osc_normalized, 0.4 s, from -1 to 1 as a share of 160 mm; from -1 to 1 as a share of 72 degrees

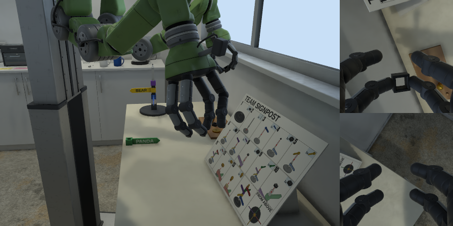R 408 -525 348, 27 -27 -93, -70 -71 0, 33, tips 19 -25 147, 18 25 147, -18 24 147, -18 -25 146. L 528 78 344, 36 -10 -93, -90 24 -37, 33, tips 18 25 146, 18 -25 146, -18 -10 143, -18 23 148. Base. Camera 377 -983 538, -6 94 -34, 100 7 0

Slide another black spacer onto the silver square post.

[0.001, 0.002, 0.001, 0.000, 0.000, 0.000, 0.47, 0.000, 0.000, 0.000, 0.000, 0.000, 0.000, 0.000, 0.000, 0.000, 0.000, 0.000, 0.000, 0.001, 0.002, 0.000, 0.000, 0.000, 0.000, 0.47, 0.000, 0.000, 0.000, 0.000, 0.000, 0.000, 0.000, 0.000, 0.000, 0.000, 0.000, 0.000, -0.148, -0.069, 0.168]
